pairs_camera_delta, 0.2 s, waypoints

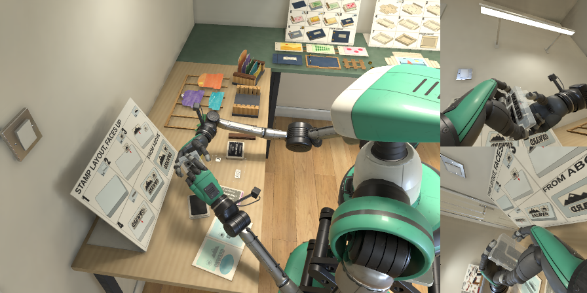R -84 59 972, 24 58 -78, -89 45 7, 84, tips 15 -3 124, 24 96 126, 6 97 126, -10 41 62, -21 39 57. L -80 64 962, -50 -39 77, 40 69 61, 61, tips 15 5 124, 15 -96 125, 6 -45 63, -10 -42 56, -22 -41 51. Base. Camera 878, 0 -72 -70

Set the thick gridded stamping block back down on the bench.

R: position x=-3 y=-15 z=+20 grip=-2 thumb thumb_x=+0 thumb_y=+0 thumb_z=+0 index index_x=+0 index_y=-1 index_z=+0 middle middle_x=+0 middle_y=-1 middle_z=+0 ring ring_x=+0 ring_y=+0 ring_z=+4 little little_x=+0 little_y=+0 little_z=+3 | L: position x=+0 y=+2 z=-3 grip=-15 thumb thumb_x=+1 thumb_y=-26 thumb_z=+2 index index_x=+0 index_y=+24 index_z=+1 middle middle_x=+0 middle_y=+0 middle_z=+0 ring ring_x=+0 ring_y=+0 ring_z=+0 little little_x=+0 little_y=+0 little_z=+0 | base forward=+0 left=+0 turn_left=+0.0
